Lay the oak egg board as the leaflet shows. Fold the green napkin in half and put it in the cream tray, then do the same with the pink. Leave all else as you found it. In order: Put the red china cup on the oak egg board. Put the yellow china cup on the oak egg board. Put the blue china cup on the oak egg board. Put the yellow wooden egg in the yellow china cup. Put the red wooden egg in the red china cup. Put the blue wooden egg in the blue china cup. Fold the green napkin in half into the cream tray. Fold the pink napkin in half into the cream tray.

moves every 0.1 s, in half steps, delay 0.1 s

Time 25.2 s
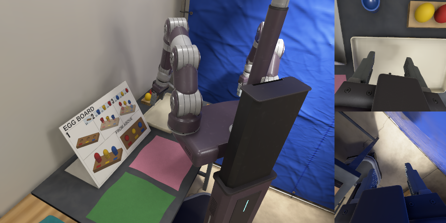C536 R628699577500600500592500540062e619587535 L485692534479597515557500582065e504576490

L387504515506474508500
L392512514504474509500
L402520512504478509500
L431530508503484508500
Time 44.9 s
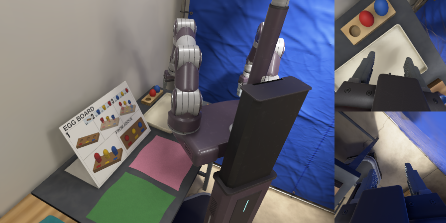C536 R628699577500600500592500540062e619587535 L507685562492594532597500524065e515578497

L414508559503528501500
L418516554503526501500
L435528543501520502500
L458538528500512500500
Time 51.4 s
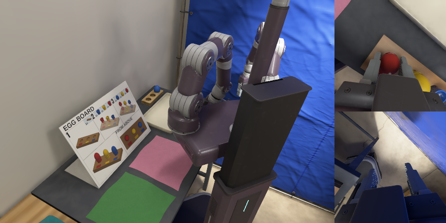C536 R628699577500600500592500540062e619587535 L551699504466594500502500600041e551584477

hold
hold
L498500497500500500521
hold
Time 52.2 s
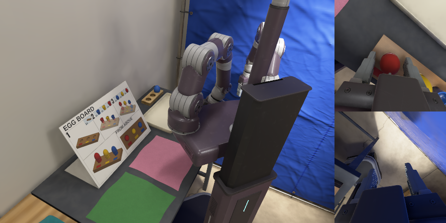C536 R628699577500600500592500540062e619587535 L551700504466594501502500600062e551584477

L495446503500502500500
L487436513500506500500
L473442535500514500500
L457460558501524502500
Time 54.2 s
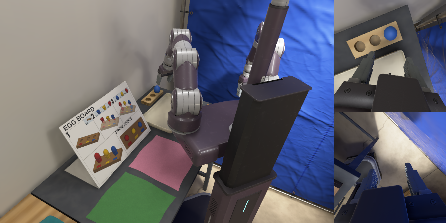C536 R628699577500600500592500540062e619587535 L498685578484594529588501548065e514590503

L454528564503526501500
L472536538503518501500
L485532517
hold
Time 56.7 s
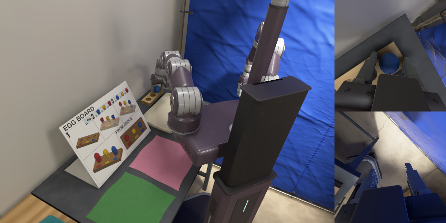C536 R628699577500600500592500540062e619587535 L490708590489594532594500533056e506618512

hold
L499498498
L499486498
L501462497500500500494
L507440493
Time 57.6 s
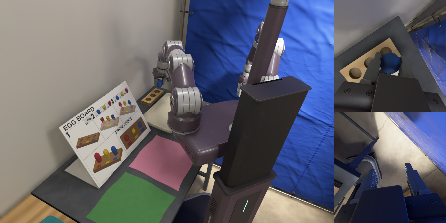C536 R628699577500600500592500540062e619587535 L494694588489594533594500533040e509603509

L591476442
L595480440
L595484440
L596484439
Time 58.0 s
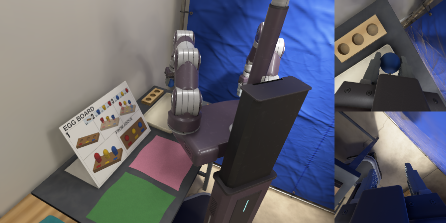C536 R628699577500600500592500539062e619587535 L513688577488594533594500533040e519590503

L596484439
L596486442
L596488442
L595488440
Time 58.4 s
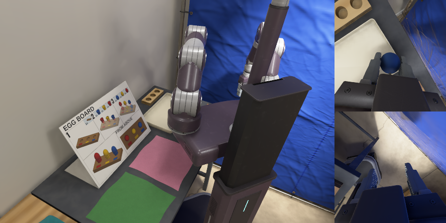C536 R628699577500600500592500540062e619587535 L534685566488594533594500533040e531583496

L595488440
L596490439
L596494439
L591504442
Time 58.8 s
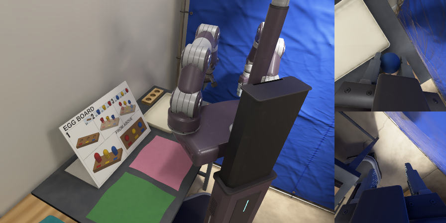C536 R628699577500600500592500540062e619587535 L554682554488594533594500533040e541580488

L581520449
L559534463
L533544478
L512538490
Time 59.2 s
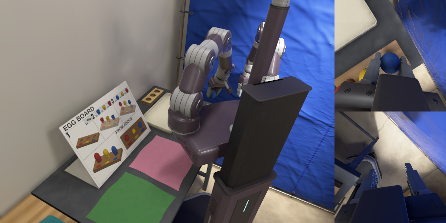C536 R628699577500600500592500540062e619587535 L571686545488594533594501533040e551582484

L504518495
L499502496
hold
hold
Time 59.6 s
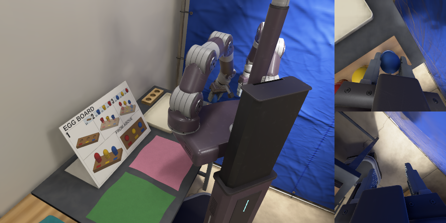C536 R627699577500600500592500540062e619587535 L573691544489594532594500533040e553586485

L499514498
L498528497
L498530497
L498524497
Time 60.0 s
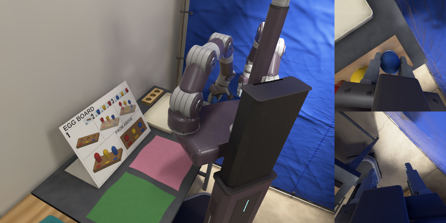C536 R628699577500600500592500539062e619587535 L572695543488594532594500533040e553588486

L498520497
L499516498
L499510498
hold
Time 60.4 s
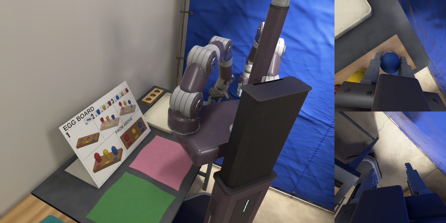C536 R628699577500600500592500540062e619587535 L572699543489594532594500533040e554591487

hold
hold
R482490483500492500500 L499498496500500500522
R465482468500484500500 L501494497
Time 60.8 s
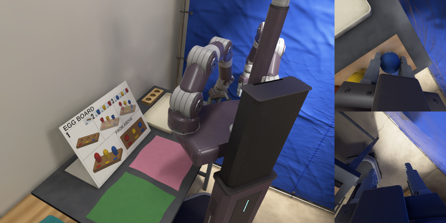C536 R628699577500600500592500540062e619587535 L572700543489594532594500533040e554592487

R447476453502474499500 L498476497
R436472444500468500500 L494454494500502500500
R428470438500466500500 L484440487497506499500
R424470435498464501500 L472438475494508499500
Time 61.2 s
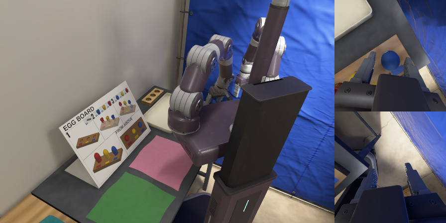C536 R618695568500600500584499555062e613580530 L572695543489594532595500532062e553588486

R424470435498464501500 L449450459492516498500
R424470435498464501500 L428468445489524498500
R422472436498464501500 L415484436487526499500
R421476435498462501496 L412492431486528500500
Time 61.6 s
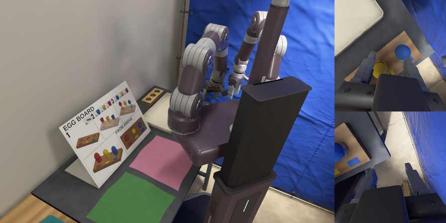C536 R602689555501600501567499574062e604571521 L563685535494596528598500521062e544576480

R422478436498464501500 L412496431486528500500
R419480439498464501497 L412498431487528502495
R416482438498464501500 L410498433489528502500
R416484438498464501497 L409500431489530502492
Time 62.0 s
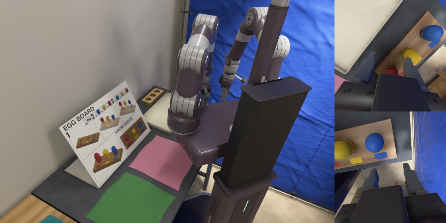C536 R584684540501600501542499591055e592564509 L542684519500598519600500498062e531565476

R413486438499462503500 L408500429489530502500
R413490440498464504496 L409500431489528502488e447482489
R410492440497464502500 L409500431491528504500
R410494440498464501497 L408502429492528506497
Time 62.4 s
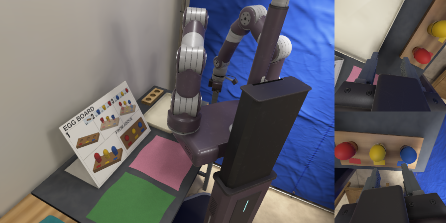C536 R568682529501600501519499598048e585563503 L526684507503599513598499479050e522561474

R411496441498464501500 L408504426492528506500
R409496443499464503497 L408502426493528504496
R410496444498464504500 L409502428493528504500e453496469
R409498443497464502500 L411502427493530507497e451492477
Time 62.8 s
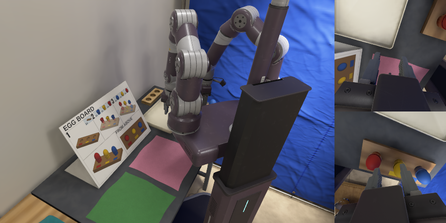C536 R549681516501600501493499600042e575563496 L508684492504600508591499460043e512561463

R408498444497464502500e471508485 L411502427493530507500e448492486
R408498444498464501500e457520468 L410500425494528506500e447492482
R409498445499464503500e454520470 L413500423494528506500e452494474
R410500444499466503497 L416498424496528508500e455500472
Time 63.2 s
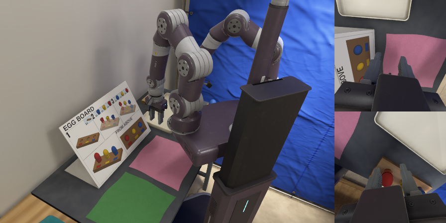C536 R530681504501600501467500595042e566566489 L489683477504600504581499441040e502560457

R414498446498466501500e475512483 L420498426494526509500e450496475
R419498450498468501500 L425496430494524506500e451496477
R432500459498474501500 L440498442493522504500
R451500470498482501500 L454498456496516505500
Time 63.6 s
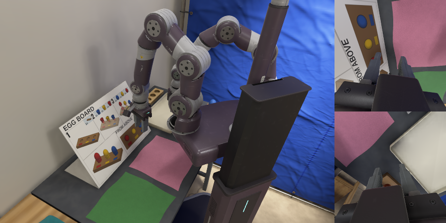C536 R513680492501600501445500584039e556571483 L473683462502600502568500426040e492559450

R476498485499490503500 L476498475
hold
hold
R500500500498500501500 L502498499498502501500
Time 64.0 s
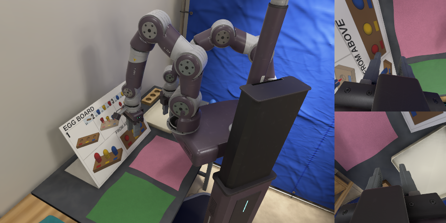C536 R506681488501600501438500578039e553573480 L467683456500600501563501422040e489559447

R500500500
hold
hold
L503498501
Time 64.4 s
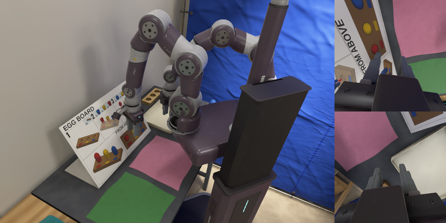C536 R506681488500600500438500578039e553573481 L467683456500600500562500421040e489559447

hold
R503498501
hold
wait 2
B498501504
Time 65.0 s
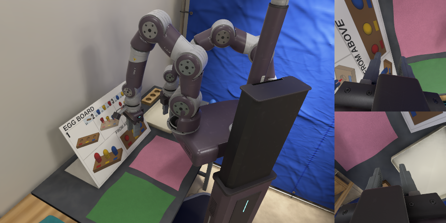C536 R506681488500600500438500578039e553573481 L467683456500600500562500421040e489559447

B490505515
R503498498 B479510532
B469515547
B462518559
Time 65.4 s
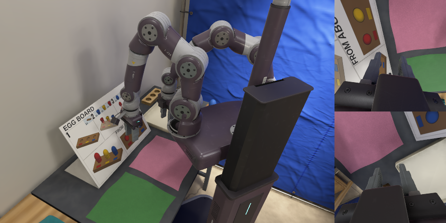C536 R503681478500600499433501574039e551573475 L466683444500600500567500425040e489559439

B456520567
B455520569
B457519567
B461517561
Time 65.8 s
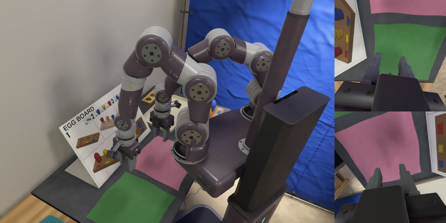C536 R497681443500600500420500560039e545573452 L467683402500600501580500440040e490559404

B467515550
B476511537
B488506520
hold
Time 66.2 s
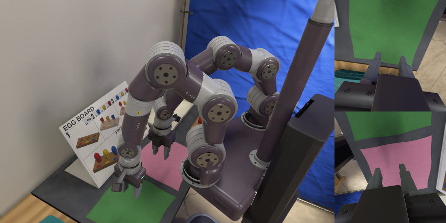C536 R498680420500600501413500549039e543573433 L473683375500600501587501451040e497559378

hold
hold
hold
hold
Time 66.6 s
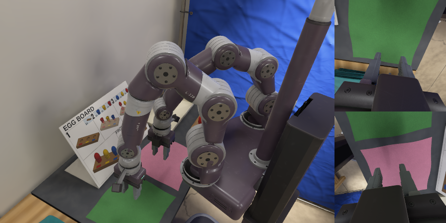C536 R497681421500600500412500548039e543573432 L473683376500600500587500451040e497559376

hold
hold
hold
hold
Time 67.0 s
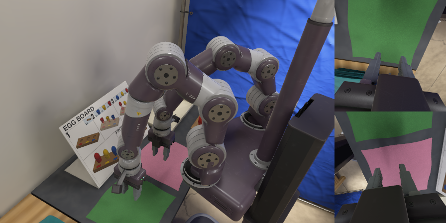C536 R497681420500600500412500548039e543573432 L473683376500600500587500451040e497559376

hold
R493514490 L492514491e494516494
R482530481 L481530482e471530488
R470548472e486522490 L470546472e449542481
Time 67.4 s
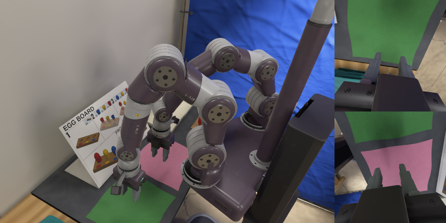C536 R496683419500600500412500548039e543575431 L472685375500600500587500451040e496560376

R461558463 L460558464
R458570458 L456568459
R459572460 L457570461
R471572471 L468570470
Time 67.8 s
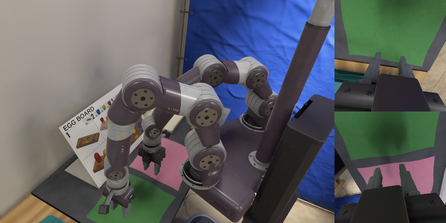C536 R488696411501600500413501548039e534586426 L463698367501600501587500451040e484571371

R483570482 L482568481
R496558493 L493556493
R502546499 L499544498
R503524501 L503522501
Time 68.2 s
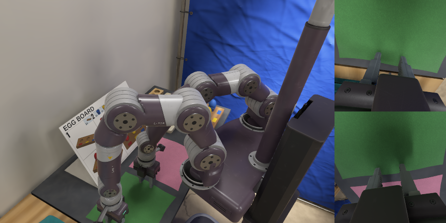C536 R484709407501600500413501548039e528600423 L459712363501600501587500451040e474584366

hold
hold
hold
hold
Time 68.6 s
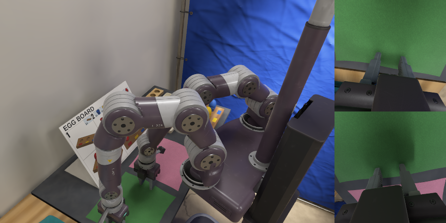C536 R484711407500600500412500548039e528602422 L460714363500600500587500451040e472587366

L502500499
R501500497 L503500498
R502502492501502502500 L508502497500502500500
R503504491 L508502497
R504506495500502500500 L505502497
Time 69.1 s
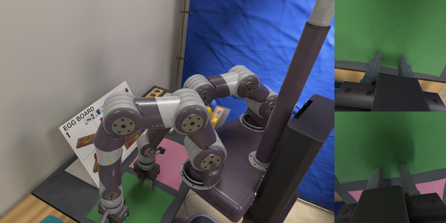C536 R484712407500600500413500549039e528603422 L460714363500600500587500451040e473587366

R503506498 L502502499
R503504501 L501504502
R503504501
R503506501
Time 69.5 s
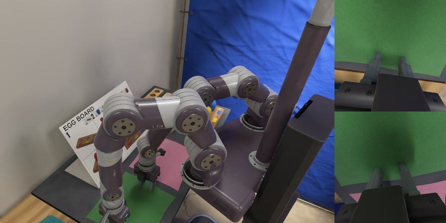C536 R484713406500600500413500550039e527604421 L460714363500600500587500451040e472588365

hold
hold
R502504499500500500490 L503504501500500500490
R501504497500500500490 L502502503500500500490
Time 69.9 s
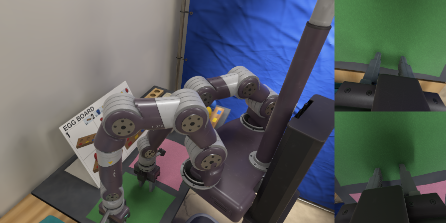C536 R484713406500600500413500550039e527604421 L460715363500600500587500451040e472588365

R501504497500500500490 L499502506500500500490
R499504498500500500490 L501502504500500500490
R499504498498500501490 L499502503500500500490
R501504497498500501490 L499502503500500500490
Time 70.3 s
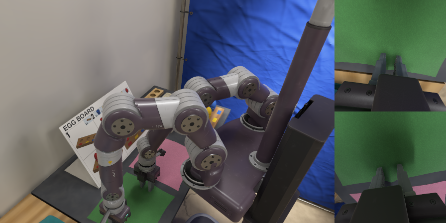C536 R484713405500600501413500550029e527604421 L461715363500600500587500451021e472588365

L501502502500500500493
L501502502500500500494
R501504502500500500490
R501504502500500500490
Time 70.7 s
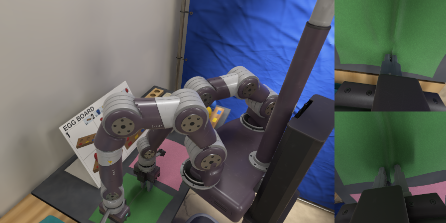C536 R484713405500600500413500550020e527604421 L461714363500600500587500451002e472588366

R501504502500500500495
R501504502500500500495
hold
hold
R503480501 L503480501
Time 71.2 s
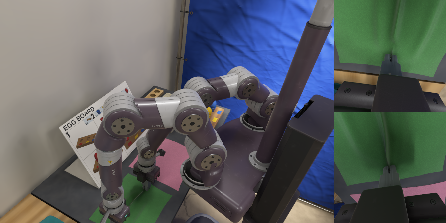C536 R484713405500600500413500550002e527604421 L461714363500600500587500451002e472588366

R501454502 L503452501
R501426502 L503424501
R504410502 L506410501
R503400501 L506402501
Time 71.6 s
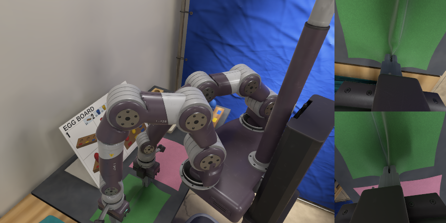C536 R484705405500600500413500550002e529597422 L460706363500600500587500451002e477580367

R504402502 L505402504
R510414515 L511414517
R518428534500500500500 L519430536
R532454563 L532454563500502500500
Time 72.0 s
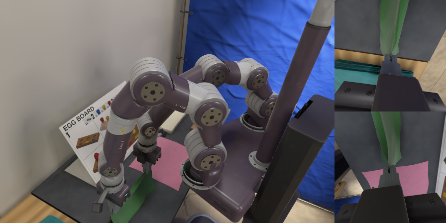C536 R485685406499600500413499550002e535584424 L462686365499600500587500451002e490565370

R545478586 L542478585
R550490597503500501500 L549490599503500501500
R552494600 L551494603
R552496600 L553496602503500501500
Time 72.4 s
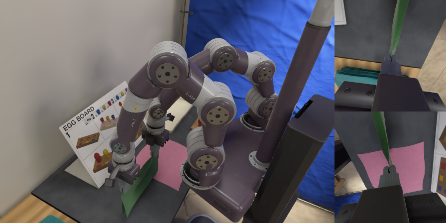C536 R492678423498600500413499550002e542574433 L469680381499600499587501450002e499559379

R552496600501500502500 L553498602503500501500
R552496600 L554496603506500501500
R553496602503500501500 L555496605
R552494600 L554496603
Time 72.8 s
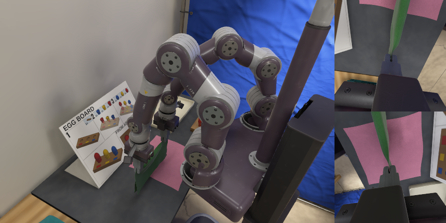C536 R503678447497600500413497550002e550567447 L480679405497600500587503451002e507558392

R552496600503500501500 L553496602504500499500
R553496602 L556496602504500499500
R552496600503500501500 L556496602504500499500
R552496600504500502500 L554496603
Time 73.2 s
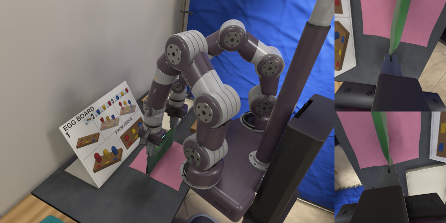C536 R512677466496600501413496549002e555565455 L489679423496600500587504451002e511558399

R552496600 L554494603504500499500
R552496600e517498525 L554496603e518504567
R552496600503500501500e524502547 L555496601504500499500e508500545
R550498601e514500529 L553496602e524516558
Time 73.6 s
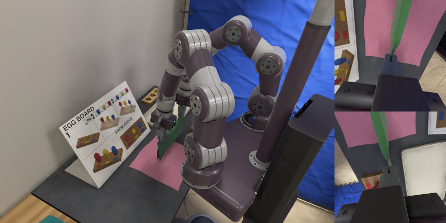C536 R522676487495600502413495549002e561564465 L499678445494600501587506451002e515560411

R550498601503500501500e523508549 L553496602503500501500e513514534
R546494602504500502500e513504527 L548496602e525526556
R541496605e518514553 L544498603503500501500e513518537
R527496609e506510534 L528496608e514536561
